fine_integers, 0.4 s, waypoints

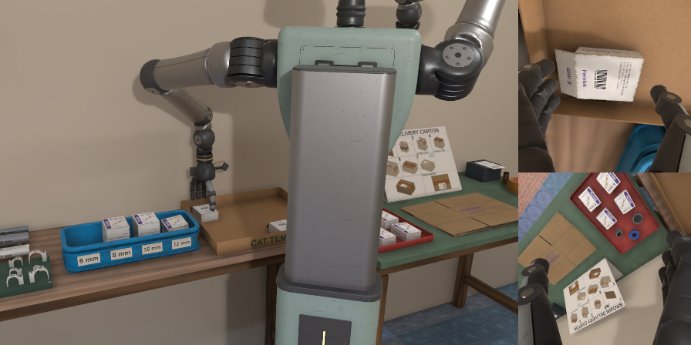R 536 -161 1293, 0 0 -100, 0 100 0, 126, tips 0 -75 145, 23 74 147, 0 74 147, -23 74 147. L 448 484 867, 0 0 -100, -75 -66 0, 108, tips 0 64 145, 23 -62 146, 0 -62 146, -23 -62 147. Base. Camera -1098 -35 1488, 93 19 -30, 21 -98 2
53559,-16078,129266,-5,-31394,26,12610,0,-7532,14508,2303,7365,14673,0,7365,14673,-2303,7366,14673,44820,48403,86696,28590,-12910,1,10764,0,6351,14504,2303,-6164,14645,0,-6183,14634,-2303,-6186,14684,0,0,0

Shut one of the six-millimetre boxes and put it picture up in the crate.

53578,-16085,129254,-4,-31402,24,12610,0,-7528,14510,2303,7360,14675,0,7360,14675,-2303,7360,14675,45154,48698,83158,28802,-12844,168,10692,0,6244,14508,2303,-6056,14649,0,-6115,14618,-2303,-6163,14692,-8,8,-2
